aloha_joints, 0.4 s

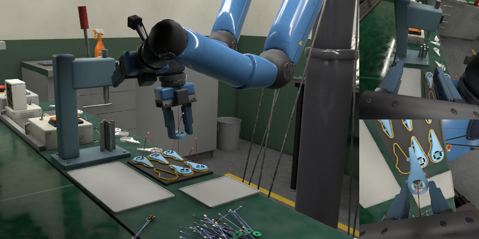R joints -44 31 68 8 -103 -55, 441 172 138, -13 6 -99, -98 -18 12, 39. L joints 19 21 90 65 -105 106, 574 181 281, 20 -86 -46, -97 -23 1, 60. Torso joints 718. Base. Camera 740 1178 426, -28 -93 -24, -96 28 1
[0.338, 0.368, 1.565, 1.143, -1.826, 1.858, 0.64, -0.762, 0.548, 1.192, 0.143, -1.790, -0.962, 0.41, 0.718, 0.000, 0.000, 0.000]

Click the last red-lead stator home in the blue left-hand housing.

[0.338, 0.368, 1.565, 1.143, -1.826, 1.857, 0.64, -0.789, 0.584, 0.911, 0.000, -1.492, -1.116, 0.00, 0.718, 0.000, 0.000, 0.000]
